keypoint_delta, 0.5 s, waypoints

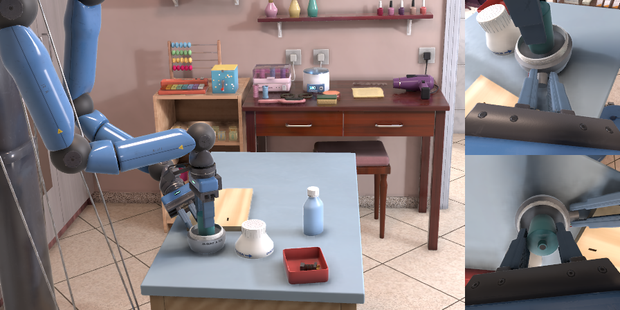R -103 748 1647, 0 100 0, -37 0 93, 43. L -132 797 1710, 46 50 -73, -88 35 -32, 18. Base. Camera 830, -1 33 94, 100 4 0

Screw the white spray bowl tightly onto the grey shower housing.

R500501500506501486494501515 L500500500516494506484507494 B500500500
